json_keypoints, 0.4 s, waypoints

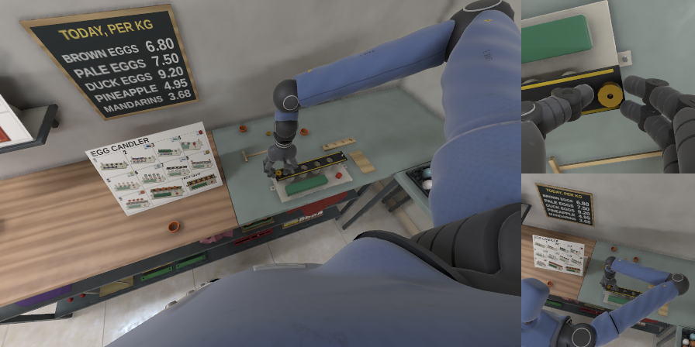R 561 -216 97, 0 0 -100, 18 98 0, 30, tips 0 -28 177, 15 25 178, -15 25 178. Base. Head -14 56. Camera 125 -24 790, 54 -13 -83, -25 -97 0
{"arm": {"points": [560.6, -216.1, 217.1, 556.3, -240.7, 97.0, 565.2, -191.2, 97.1], "thumb": [0.0, -27.5, 176.9], "index": [15.2, 25.4, 177.8], "middle": [-15.2, 25.2, 177.7]}, "base": [0.0, 0.0, 0.000], "head": [-0.249, 0.980]}

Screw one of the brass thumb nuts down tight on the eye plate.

{"arm": {"points": [563.6, -215.6, 217.7, 577.5, -236.1, 97.6, 549.2, -194.3, 97.8], "thumb": [0.0, -27.2, 176.9], "index": [15.2, 25.9, 177.7], "middle": [-15.2, 25.1, 177.6]}}
